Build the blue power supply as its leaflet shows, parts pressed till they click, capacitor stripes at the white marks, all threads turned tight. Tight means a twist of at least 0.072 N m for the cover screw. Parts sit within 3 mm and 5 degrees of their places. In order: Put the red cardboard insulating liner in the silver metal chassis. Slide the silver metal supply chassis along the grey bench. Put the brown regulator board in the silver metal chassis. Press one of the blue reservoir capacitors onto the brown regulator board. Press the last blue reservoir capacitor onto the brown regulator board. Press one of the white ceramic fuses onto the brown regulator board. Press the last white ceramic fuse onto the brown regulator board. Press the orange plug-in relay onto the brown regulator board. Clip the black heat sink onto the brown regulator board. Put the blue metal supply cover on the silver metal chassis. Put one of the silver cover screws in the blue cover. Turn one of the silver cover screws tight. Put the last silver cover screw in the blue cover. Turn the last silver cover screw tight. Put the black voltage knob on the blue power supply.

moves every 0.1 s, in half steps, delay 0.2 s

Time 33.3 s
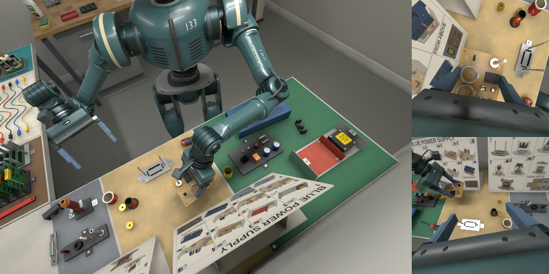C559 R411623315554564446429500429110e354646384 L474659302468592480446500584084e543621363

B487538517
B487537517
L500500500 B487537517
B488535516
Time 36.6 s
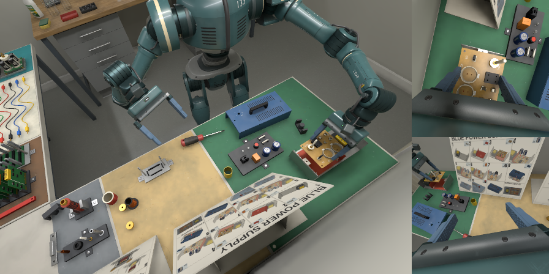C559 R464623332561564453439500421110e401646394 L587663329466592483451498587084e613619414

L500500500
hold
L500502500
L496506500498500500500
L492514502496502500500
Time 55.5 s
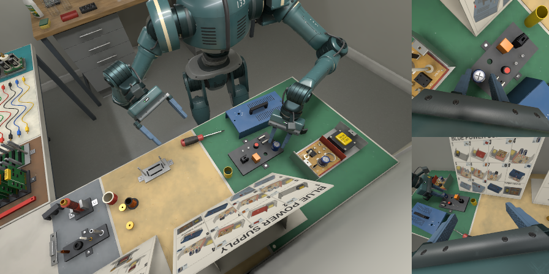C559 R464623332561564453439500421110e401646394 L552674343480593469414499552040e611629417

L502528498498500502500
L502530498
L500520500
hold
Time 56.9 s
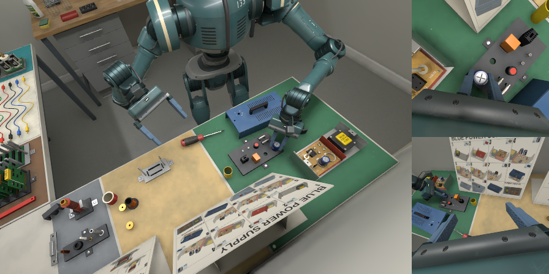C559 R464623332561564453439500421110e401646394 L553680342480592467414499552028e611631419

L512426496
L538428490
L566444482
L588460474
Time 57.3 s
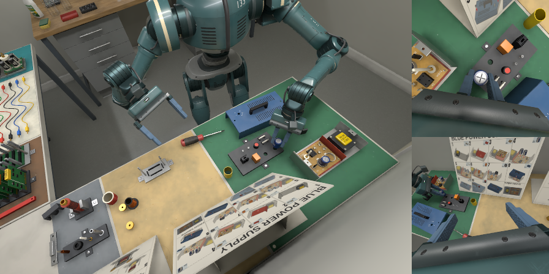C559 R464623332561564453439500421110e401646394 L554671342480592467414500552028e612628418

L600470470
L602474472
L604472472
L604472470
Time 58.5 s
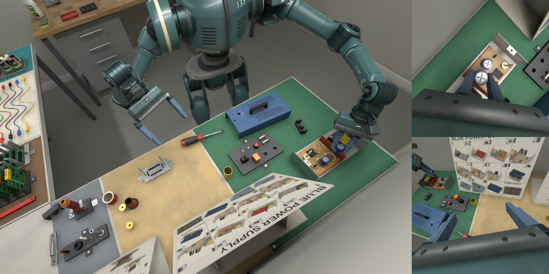C559 R464623332561564453439500421110e401647394 L601665328480593468414499551028e618620421

hold
hold
hold
L502500500
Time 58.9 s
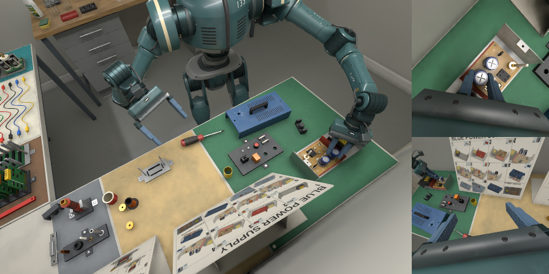C559 R464623332561564453439500421110e401646394 L601675328481593468414500551028e617623421

L502504500
L502506500498498500500
L500510500
L500510500
L500510500
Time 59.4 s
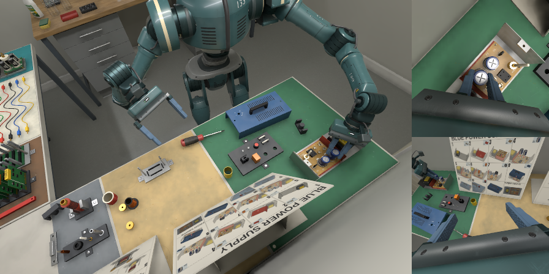C559 R464623332561564453439500421110e401646394 L602676328481593467414500551028e617623421

L500510500
L500510500
L500508500
hold
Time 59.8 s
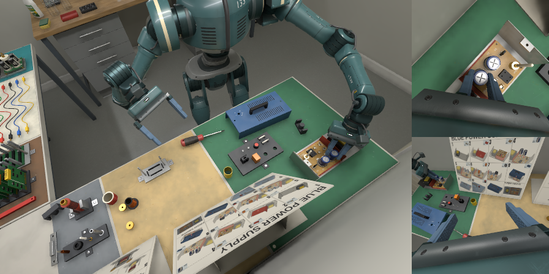C559 R464623332561564453439500421110e401646394 L602677328481592467414500550028e617624422

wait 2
L500502500
L500506500
L500510500
L500514500
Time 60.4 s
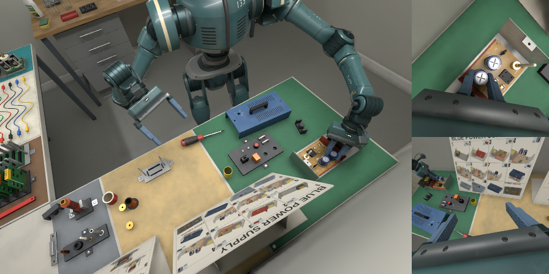C559 R464623332561564453439500421110e401646394 L602679328481592467414500550028e617624422

L500520500
L500524500
L502528500
L502532500
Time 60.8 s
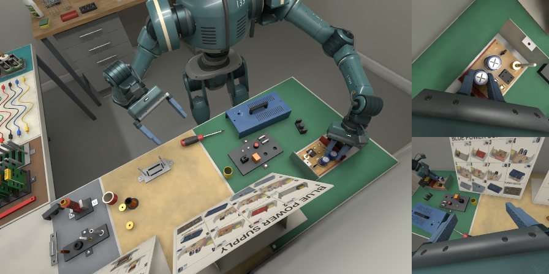C559 R463623333561564453439500421110e401646394 L602679328481592466414501550028e617625422

L502538500
L502542500
L502546500
L502550500
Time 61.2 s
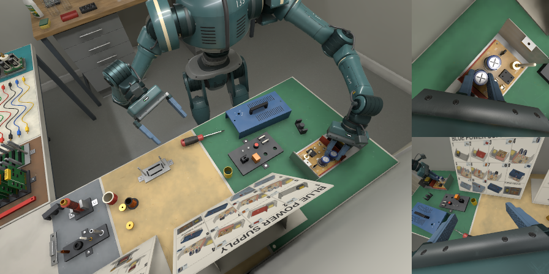C559 R463623333561564453439500421110e401646394 L602679328480592466414501551028e617625422

L502554500
L502558500
L502506496502500500500
L502506498
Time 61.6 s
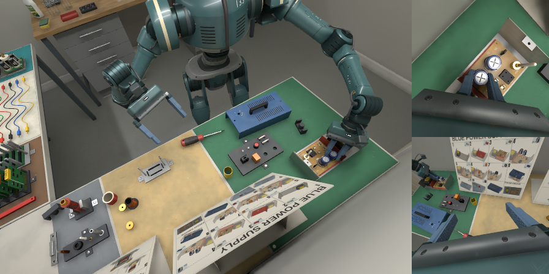C559 R463623333561564453439500421110e401647394 L602679329480592466414500551028e616625422

hold
hold
hold
hold
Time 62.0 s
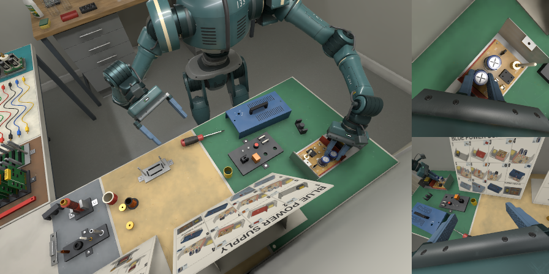C559 R464623333561564453439500421110e401647394 L601679328480592466414500551028e617625422

L500502498500500500500
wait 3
L500500500
hold
R500502500
hold
L500500500500500500510
L500500500500500500509
hold
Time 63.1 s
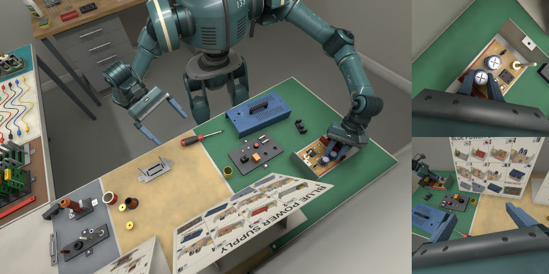C559 R464623332561564453439500421110e401647394 L601679329480592466414500551028e617625422

hold
hold
L500492500502500498500
L500480500504500498500
L498468500
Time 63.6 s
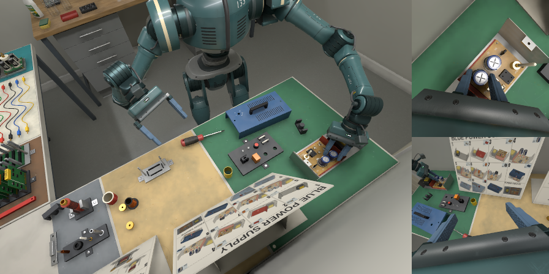C559 R464623332561564453439500421110e401647394 L602679329480592466414500551037e617625422

L500462500
L500470500
hold
hold
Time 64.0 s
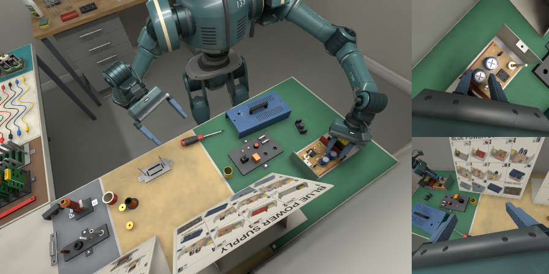C559 R464623332561564453439500421110e401647394 L601673329481593468414500551037e618622421

hold
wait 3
L502502500
hold
hold
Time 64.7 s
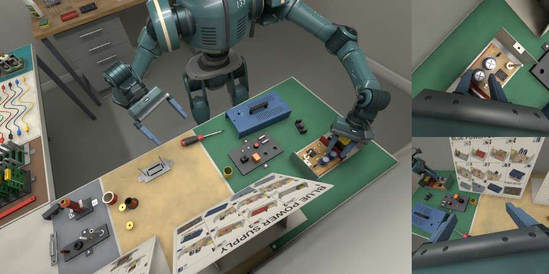C559 R464623332561564453439500421110e401647394 L601672328481593468414500551037e618621421

L496496502500500500477
L480476506498504500500
L460460514496510502500
L432470524496518506500
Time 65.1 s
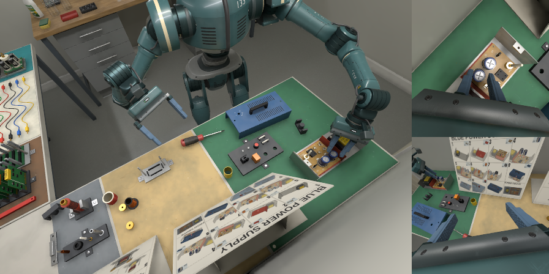C559 R464623332561564453439500421110e401647394 L601672329481593468414500551033e618621421

L408492534496524508500
L396506538494528508500
L394508538494528506500
L396508538494528506500
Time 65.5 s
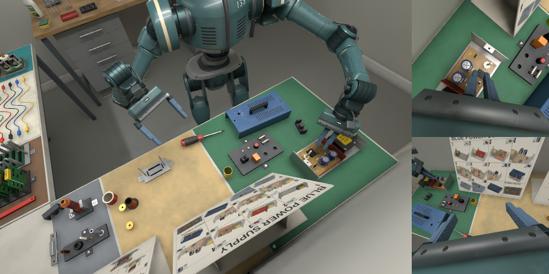C559 R464623332561564453439500421110e401647394 L585666334473590467422499562014e620622424

L394506538494528508500
L396506538494528508500
L396508538494528508500
L402510536494526508500
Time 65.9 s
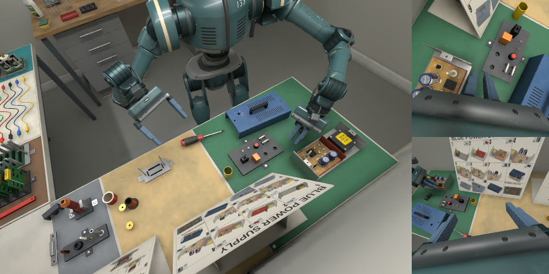C559 R464623332561564453439500421110e401647394 L563668342462587470436499577014e619626426

L410518534494524508500
L446538522
L478552508500506502500
L500538500
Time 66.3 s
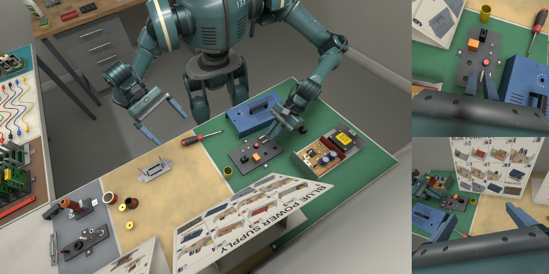C559 R464623332561564453439500421110e401647394 L544670350452584474451499587014e615631424

L502514500
hold
L500500500
hold
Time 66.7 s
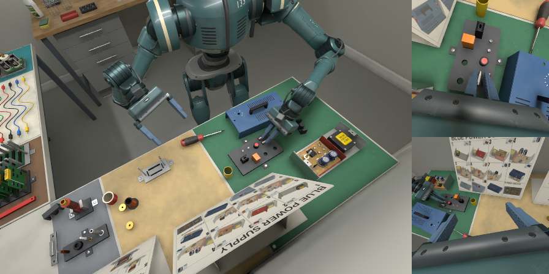C559 R464623332561564453439500421110e401647394 L543677350452584475452499588014e614634425

L500506500498500502500
L498512500496500502500
L498518500
L498518502
L500512500
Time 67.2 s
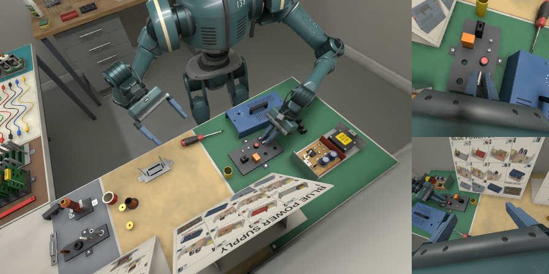C559 R464623332561564453439500421110e401647394 L543678350451583473452500588014e614635426

hold
hold
hold
L500500500500500500486
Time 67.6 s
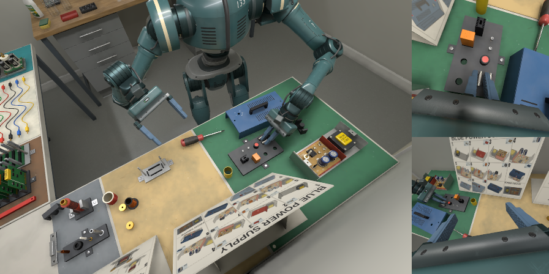C559 R464623332561564453439500421110e401647394 L543681350451583473452500588014e613636426

hold
hold
hold
hold
hold
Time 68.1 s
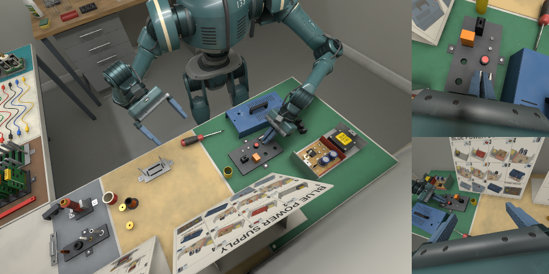C559 R464623332561564453439500421110e401647394 L543681350451583473452500588005e613636426

L500480500
L502444500
L520430496
L552450488
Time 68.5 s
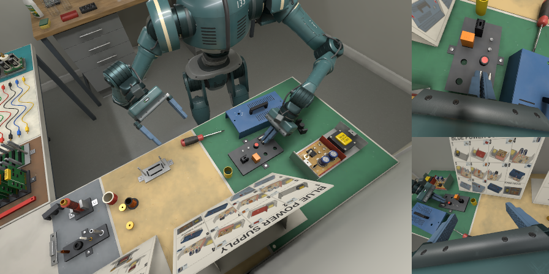C559 R464623332561564453439500421110e401647394 L543678350451583473452500588005e614635426

L584482480
L604502472
L612514470500498500500
L616518468
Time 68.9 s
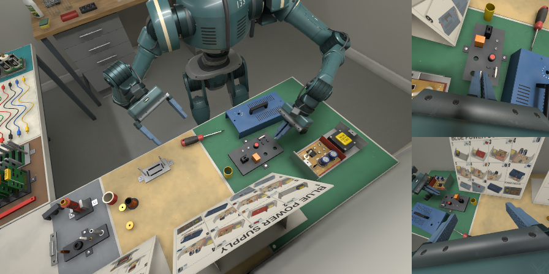C559 R464623332561564453439500421110e401647394 L555670347451583473452500588005e618630427

L614518470
L616518470
L606520472
L588526476500498498500
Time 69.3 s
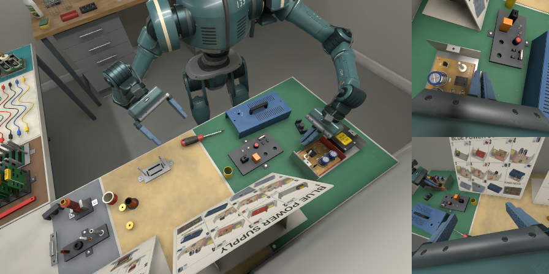C559 R464623332561564453439500421110e401647394 L576673341451583473451500587005e620628430

L560522484
L526512494
hold
hold
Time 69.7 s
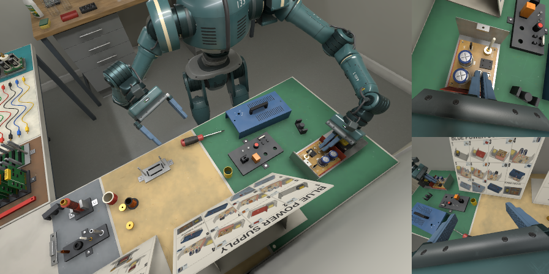C559 R464623332561564453439500421110e401647394 L596678336452583473450500587005e619627427

hold
L498504500
L498506498502500498500
L498508498
